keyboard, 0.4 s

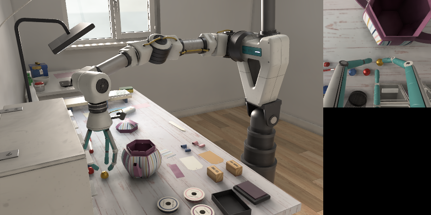R -213 492 824, 0 100 0, -9 0 -100, 37, tips 0 -25 200, 21 13 200, -22 12 199. Base. Camera 532, -1 33 95, 100 3 0

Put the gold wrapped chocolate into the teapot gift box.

> a1 f27 s4 x1
